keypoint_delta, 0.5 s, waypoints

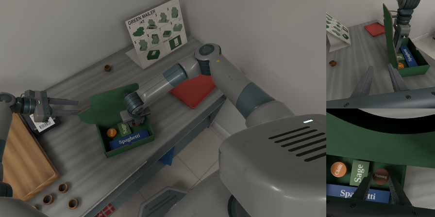R -72 914 470, -3 98 18, 91 -4 40, 48. L -335 782 466, 75 57 34, 41 0 -91, 44. Base. Camera 961, 6 85 52, 100 -7 0

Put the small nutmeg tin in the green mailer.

R500522501504499502495500499 L500500500500500500500501500 B500500500
